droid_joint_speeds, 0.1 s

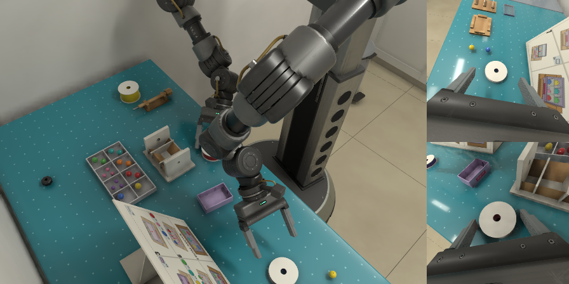R joints 41 10 -123 84 26 -43 -114, 388 64 798, 52 53 -67, 71 -71 -1, 93. L joints 73 12 -148 78 -75 -18 82, 438 431 868, 0 75 -67, 100 0 0, 94. Torso joints 916. Base. Camera 752 677 1692, -32 -55 -77, -86 51 0

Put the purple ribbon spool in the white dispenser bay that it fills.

[-0.01, -0.01, 0.00, -0.03, 0.01, 0.03, 0.00, 0.51, 0.00, 0.00, 0.00, 0.00, 0.00, 0.00, 0.00, 0.15, 0.000, 0.000, 0.000, 0.00]
